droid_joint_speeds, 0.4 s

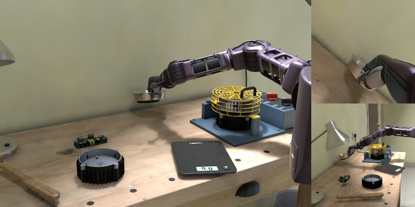R joints 103 66 -119 82 33 -57 90, 589 -510 106, 27 -29 -92, 64 -66 40, 0, tips 14 36 104, 18 47 106, 1 44 105, -11 45 102, -23 51 91. Torso joints 649. Camera 211 835 549, 25 -91 -32, -97 -26 0

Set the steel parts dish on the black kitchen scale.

[0.31, 0.63, -0.02, 0.82, -0.03, 0.20, -0.51, 1.00, -0.003, 0.000, 0.002, 0.000, 0.000, 0.000, 0.000, -0.004, -0.002, 0.002, -0.002, -0.001, 0.000, 0.000, 0.000, 0.000]
